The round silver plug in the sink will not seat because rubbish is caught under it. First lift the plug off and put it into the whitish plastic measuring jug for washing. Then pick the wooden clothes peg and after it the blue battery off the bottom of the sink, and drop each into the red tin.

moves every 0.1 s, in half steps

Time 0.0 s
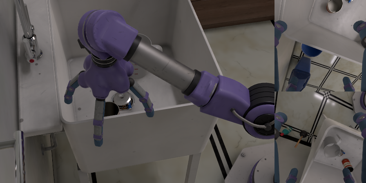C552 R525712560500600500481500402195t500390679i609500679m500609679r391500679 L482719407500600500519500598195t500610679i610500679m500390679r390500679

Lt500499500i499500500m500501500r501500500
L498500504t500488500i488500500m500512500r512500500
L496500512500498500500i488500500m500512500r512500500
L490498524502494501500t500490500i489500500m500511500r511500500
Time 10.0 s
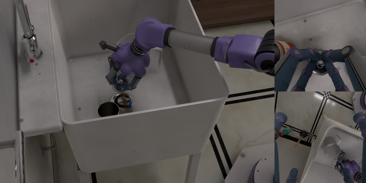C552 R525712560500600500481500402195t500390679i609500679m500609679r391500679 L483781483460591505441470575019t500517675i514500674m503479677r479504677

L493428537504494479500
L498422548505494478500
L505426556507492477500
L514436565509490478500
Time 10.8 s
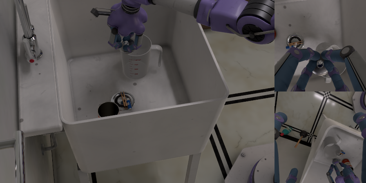C552 R525712560500600500481500402195t500390679i609500679m500609679r391500679 L489759507484598513427480565019t500517675i514500674m503479677r479504677

L527496552511496492500
L519502537507496495500
L513502522
L505500512503498499500
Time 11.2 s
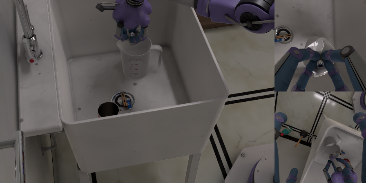C552 R525712560500600500481500402195t500390679i609500679m500609679r391500679 L494758516488598517424480562019t500517675i514500674m503479677r479504677

L503500504503500499500
hold
hold
hold
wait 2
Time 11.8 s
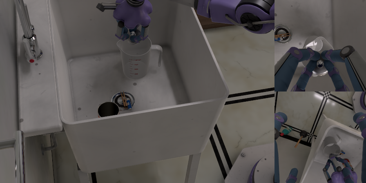C552 R525712560500600500481500402195t500390679i609500679m500609679r391500679 L494758516488598518424480562019t500517675i514500674m503479677r479504677

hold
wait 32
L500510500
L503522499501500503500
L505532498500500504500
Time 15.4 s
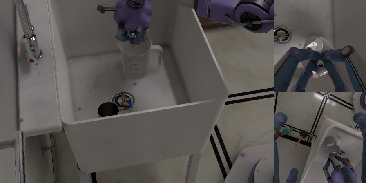C552 R525712560500600500481500402195t500390679i609500679m500609679r391500679 L494761516487598518424479562019t500517675i514500674m503479677r479504677

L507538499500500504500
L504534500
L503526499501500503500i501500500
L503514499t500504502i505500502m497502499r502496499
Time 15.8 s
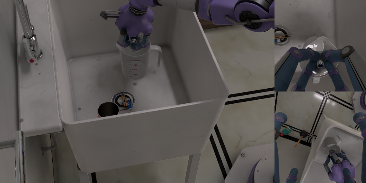C552 R525712560500600500481500402195t500390679i609500679m500609679r391500679 L495768516485597518425477562019t500517675i514500674m503479677r479504677

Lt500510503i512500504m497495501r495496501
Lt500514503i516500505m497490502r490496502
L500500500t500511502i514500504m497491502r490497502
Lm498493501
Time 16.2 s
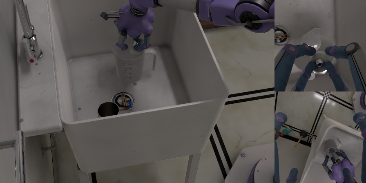C552 R525712560500600500481500402195t500390679i609500679m500609679r391500679 L495768516485597518425477562042t500531679i530500679m501469679r469500679

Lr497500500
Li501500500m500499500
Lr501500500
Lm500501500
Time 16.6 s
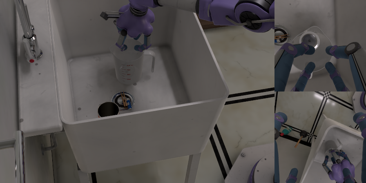C552 R525712560500600500481500402195t500390679i609500679m500609679r391500679 L495768516485597518425477562045t500532679i531500679m500467679r468500679

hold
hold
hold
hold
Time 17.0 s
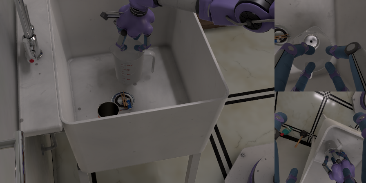C552 R525712560500600500481500402195t500390679i609500679m500609679r391500679 L495768516485597518425477562044t500532679i531500679m500468679r469500679

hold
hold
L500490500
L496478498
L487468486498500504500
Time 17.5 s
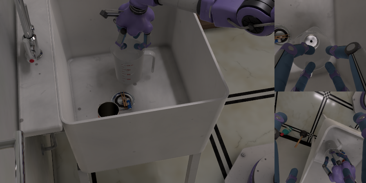C552 R525712560500600500481500402195t500390679i609500679m500609679r391500679 L495765516485597518425477562044t500532679i531500679m500468679r469500679

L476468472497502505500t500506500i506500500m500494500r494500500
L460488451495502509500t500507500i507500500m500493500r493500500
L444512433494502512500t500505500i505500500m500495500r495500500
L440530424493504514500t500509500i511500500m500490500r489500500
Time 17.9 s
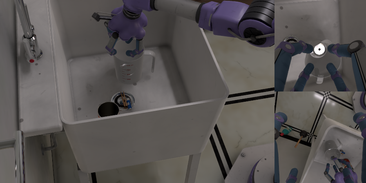C552 R525712560500600500481500402195t500390679i609500679m500609679r391500679 L485764504478596515428474564056t500538679i537500679m500462679r463500679

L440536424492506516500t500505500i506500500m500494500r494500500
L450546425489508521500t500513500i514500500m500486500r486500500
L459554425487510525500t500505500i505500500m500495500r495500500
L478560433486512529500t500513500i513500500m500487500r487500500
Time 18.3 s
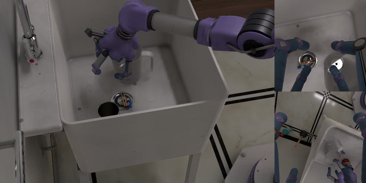C552 R525712560500600500481500402195t500390679i609500679m500609679r391500679 L475773489465593509436469570078t500549679i549500679m500451679r451500679

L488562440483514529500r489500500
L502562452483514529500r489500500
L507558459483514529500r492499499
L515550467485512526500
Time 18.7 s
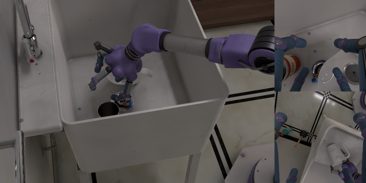C552 R525712560500600500481500402195t500390679i609500679m500609679r391500679 L474784479447585504450466580095t500558679i557500679m500443679r436503678

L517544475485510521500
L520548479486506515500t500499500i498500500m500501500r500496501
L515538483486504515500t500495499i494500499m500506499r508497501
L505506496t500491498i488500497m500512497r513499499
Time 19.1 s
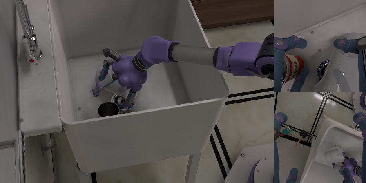C552 R525712560500600500481500402195t500390679i609500679m500609679r391500679 L476790475440580501457467584090t500555678i554500679m500446678r437500679

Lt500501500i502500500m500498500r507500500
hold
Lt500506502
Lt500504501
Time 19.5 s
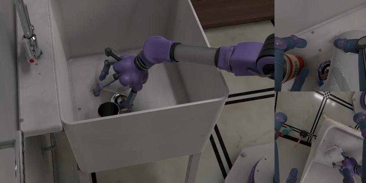C552 R525712560500600500481500402195t500390679i609500679m500609679r391500679 L477790475439580500458468585095t500557679i557500679m500443679r443500678

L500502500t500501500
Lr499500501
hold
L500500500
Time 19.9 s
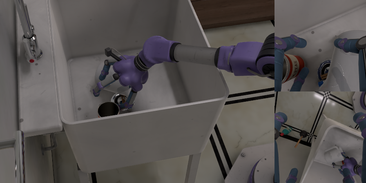C552 R525712560500600500481500402195t500390679i609500679m500609679r391500679 L477790475439580500457468585096t500558679i557500679m500442679r442501679

L501496498503498499500
L502488501
L502478501505498498500
L504472505506500496500
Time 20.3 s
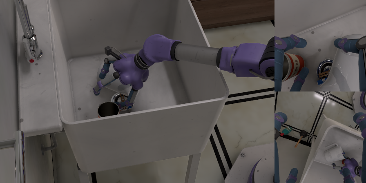C552 R525712560500600500481500402195t500390679i609500679m500609679r391500679 L477787476440580502456466583096t500558679i557500679m500442679r442500679

L504470506503506495500
L505474512498514495500
L504478513496518495500
L505486512494520495500r501500499
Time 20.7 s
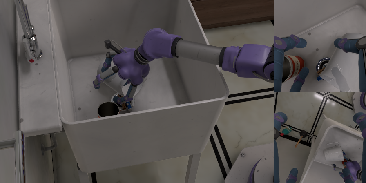C552 R525712560500600500481500402195t500390679i609500679m500609679r391500679 L478782478443582506463468587096t500558679i557500679m500442679r442500679

L503488513493524496500
L503488513493524496500
L504490513491524495500
L504492513490526497500
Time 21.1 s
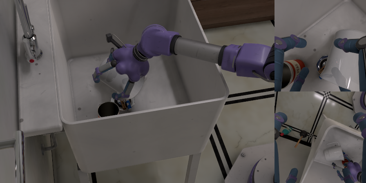C552 R525712560500600500481500402195t500390679i609500679m500609679r391500679 L479780481447584511479475594096t500558679i557500679m500442679r443500678

L503492515492528498500
L506492514492528498500r499500500
L504492513491528500500
L505492516491530500500
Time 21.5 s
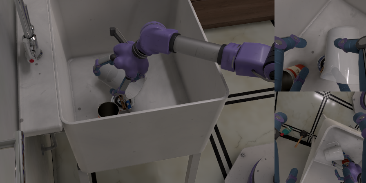C552 R525712560500600500481500402195t500390679i609500679m500609679r391500679 L480779484450585515499481598096t500558679i557500679m500442679r442500678

L506494514491530500500
L503492515491530500500
L504494513491530500500
L504494513493528501500
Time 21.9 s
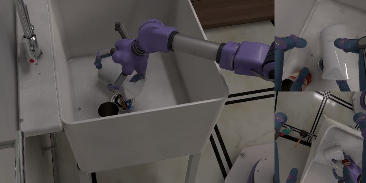C552 R525712560500600500481500402195t500390679i609500679m500609679r391500679 L481777487454586520520488597096t500558679i557500679m500442679r442500678

L505496512495524502500
L504496511495520502500
L503496508496516500500
L502496505497514501500
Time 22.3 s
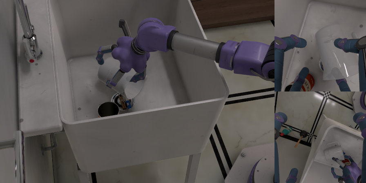C552 R525712560500600500481500402195t500390679i609500679m500609679r391500679 L482777489456587523534492594096t500558679i557500679m500442679r442500678

L503496504497510501500r501500500
L501498503498506499500r501500501
hold
hold
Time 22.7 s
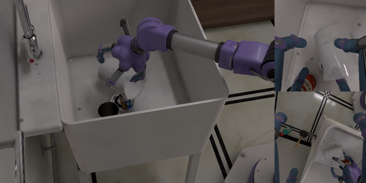C552 R525712560500600500481500402195t500390679i609500679m500609679r391500679 L482776490457587524537493593096t500558679i557500679m500442679r442500679

hold
hold
L500496504499504502500t500498500i498500500m500502500r504500499
L502494510499506502500t500495499i493500499m500507499r509500498
L501490516498508504500t500492499i488500498m500512498r513500497
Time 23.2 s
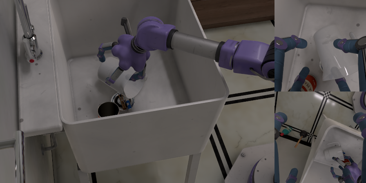C552 R525712560500600500481500402195t500390679i609500679m500609679r391500679 L483776491457587525540493591089t500555678i554500678m500446678r447500678

L497488519496508503500t500494499i490500498m500509498
L494484521496510503500t500494499i491500498m500509498r509500498
L493484523496512503500t500499499i498500499m500502499r503500499
L494486524495512504500t500498499i497500499m500503499r504500499
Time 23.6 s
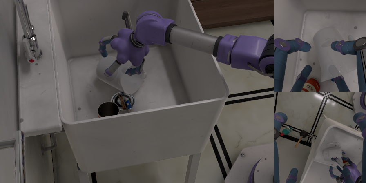C552 R525712560500600500481500402195t500390679i609500679m500609679r391500679 L481773496457586526547497588074t500549677i544500676m500455676r455500677

L491484527495512504500t500501500i501500500m500499500r499500500
L490486529497514505500t500499500i498500500m500502500r503500499
L488488528497514505500t500501500i502500500m500498501r499500500
L487492525495514504500t500499500i499500500m500501500r503500499
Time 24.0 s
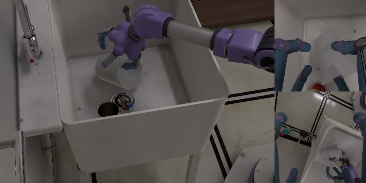C552 R525712560500600500481500402195t500390679i609500679m500609679r391500679 L479770501456585528555501583074t500549677i544500676m500455676r455500676

L486492522495514504500t500501500i502500500m500498500r499500500
L488494519495512504500t500492499i492500499m500508499r508500499
L487496516497512505500t500495500i495500500m500505500r505500500
L488498514498510504500t500494499i493500499m500507499r508500499
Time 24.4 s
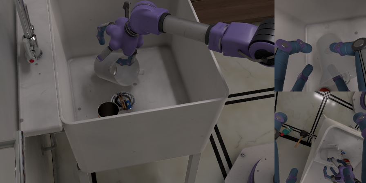C552 R525712560500600500481500402195t500390679i609500679m500609679r391500679 L476769505456585530562506578064t500543677i540500676m500460676r460500676

L488500510498510504500t500497500i496500499m500504499
L488498510498508504500t500493499i492500498m500508498r509500498
L491500509498506504500
L495498506t500494499i493500499m500507499r507500498
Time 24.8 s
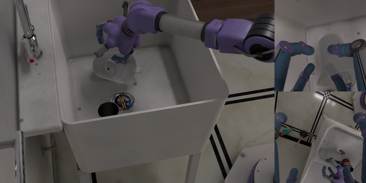C552 R525712560500600500481500402195t500390679i609500679m500609679r391500679 L474769507455584531566508575050t500537676i532500674m500467674r467500675

Lt500495499i495500499m500505499r507500498
Li496500500m500505500r506500499
Lt500499501i499500501m500501501r503500500
Lt500499500i498500500m500502500r504500499
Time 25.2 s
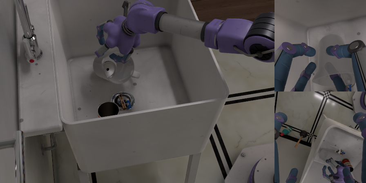C552 R525712560500600500481500402195t500390679i609500679m500609679r391500679 L474769507455584531566508575043t500533676i529500674m500471675r470500675

Lt500499500
Lt500495499i495500499m500505499r507500498
Lm500504499
Lm500504499r506500498
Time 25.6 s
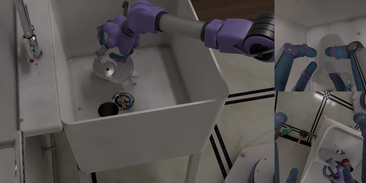C552 R525712560500600500481500402195t500390679i609500679m500609679r391500679 L474769507455584531566508575034t500529675i524500674m500475674r474500674

Lt500497500i497500499m500503499r506500498
Li497500500m500503500
Lt500497500i497500500r505500499
Li497500500m500503500r505500499
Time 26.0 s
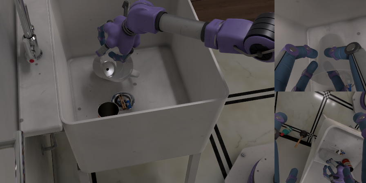C552 R525712560500600500481500402195t500390679i609500679m500609679r391500679 L474769507455584531566508575028t500526675i521500673m500478673r477500674

Lt500497500i497500500r505500499
Li497500499m500503499r505500498
Lt500497499i497500499m500503499r505500498
Li497500499m500503499r505500498
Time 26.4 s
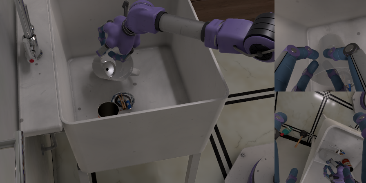C552 R525712560500600500481500402195t500390679i609500679m500609679r391500679 L474769507455584531566508575022t500523674i518500673m500481673r479500674

Lt500498500m500503500
Lr505500498
Lt500499500i499500500m500502500
Lt500498500i498500500m500502499r505499498
